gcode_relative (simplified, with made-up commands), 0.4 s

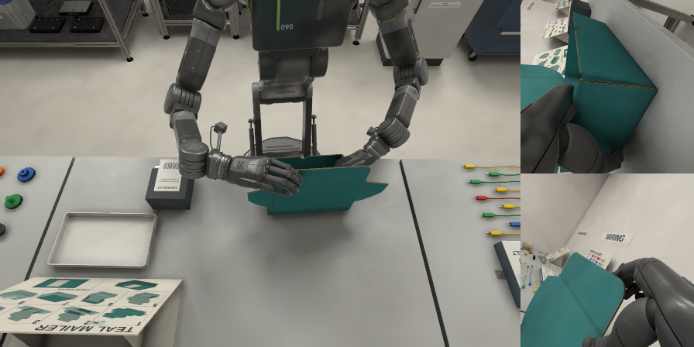R 534 -94 1098, 20 75 -63, 28 57 77, 68, tips 18 6 125, 20 89 125, 4 88 125, -12 89 122, -27 90 109. L 445 112 872, 59 -15 -80, 9 99 -12, 29, tips 15 -24 124, 21 -69 125, 4 -69 126, -12 -69 122, -28 -71 109. Base. Camera 887 -168 1740, -51 2 -86, 7 100 -2

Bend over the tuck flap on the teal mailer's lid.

T1 G91 G1 X-12.1 Y0.7 Z-3.8 A-0.9 B-12.9 C10.7 S67.0
T1 M100 (thumb) -2.1 -0.1 0.1
T2 G91 G1 X-0.3 Y-0.1 Z0.2 A0.0 B0.0 C0.0 S29.7
